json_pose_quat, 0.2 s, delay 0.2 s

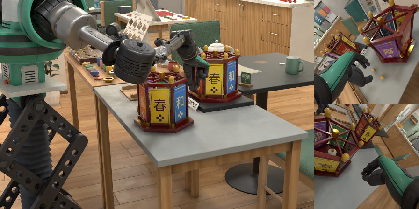R 497 -248 952, -1 0 -100, 91 42 0, 0, tips 15 42 124, 24 50 125, 6 50 125, -10 41 60, -22 41 55. L 492 114 920, 0 0 -100, -73 69 0, 30, tips 15 -24 124, 24 -69 125, 7 -70 125, -10 -41 66, -22 -39 59. Base. Camera -449 -1445 1398, 52 79 -32, 83 -56 -3
{"right": {"position": [0.497, -0.248, 0.952], "rotation": [0.003, -0.537, -0.843, 0.000], "gripper": 0.000, "thumb": [0.015, 0.042, 0.124], "index": [0.024, 0.050, 0.125], "middle": [0.006, 0.050, 0.125], "ring": [-0.010, 0.041, 0.060], "little": [-0.022, 0.041, 0.055]}, "left": {"position": [0.492, 0.114, 0.920], "rotation": [0.002, 0.396, -0.918, -0.001], "gripper": 0.030, "thumb": [0.015, -0.024, 0.124], "index": [0.024, -0.069, 0.125], "middle": [0.007, -0.070, 0.125], "ring": [-0.010, -0.041, 0.066], "little": [-0.022, -0.039, 0.059]}, "base": [0.000, 0.000, 0.000]}

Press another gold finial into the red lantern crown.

{"right": {"position": [0.497, -0.248, 0.951], "thumb": [0.016, 0.045, 0.123], "index": [0.023, 0.048, 0.124], "middle": [0.006, 0.049, 0.124], "little": [-0.021, 0.041, 0.054]}, "left": {"position": [0.490, 0.122, 0.837], "rotation": [0.002, 0.397, -0.918, -0.001], "gripper": 0.031, "thumb": [0.014, -0.024, 0.124], "ring": [-0.010, -0.040, 0.065], "little": [-0.022, -0.039, 0.060]}}
